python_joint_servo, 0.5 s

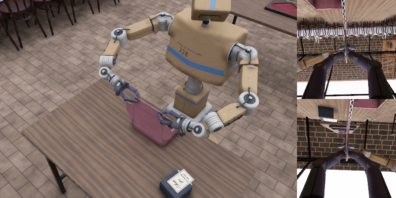R joints 78 34 -90 64 -24 54 -33, 508 -83 261, 0 97 -24, -100 0 -1, 6, tips 0 -11 146, 0 11 146. L joints 75 33 -80 62 -38 52 -43, 507 85 260, 0 -97 -24, 100 0 0, 7, tips 0 12 146, 0 -12 147. Torso joints 544. Base. Camera 1274 591 1282, -56 -43 -71, -64 77 3
right.servo_j([1.363, 0.590, -1.571, 1.117, -0.416, 0.948, -0.581])
right.gripper.move(0.006)
right.move_thumb(0.000, -0.011, 0.146)
right.move_index(0.000, 0.011, 0.146)
left.servo_j([1.307, 0.574, -1.401, 1.078, -0.656, 0.914, -0.744])
left.gripper.move(0.007)
left.move_thumb(0.000, 0.012, 0.146)
left.move_index(0.000, -0.012, 0.147)
torso.move(0.544)
base.move(0.000, 0.000, 0.000)

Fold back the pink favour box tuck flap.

right.servo_j([1.342, 0.652, -1.568, 1.238, -0.352, 0.859, -0.684])
right.gripper.move(0.000)
right.move_thumb(0.000, 0.000, 0.142)
right.move_index(0.000, -0.003, 0.140)
left.servo_j([1.265, 0.639, -1.371, 1.215, -0.588, 0.820, -0.832])
left.gripper.move(0.000)
left.move_thumb(0.000, 0.003, 0.144)
left.move_index(0.000, -0.001, 0.143)
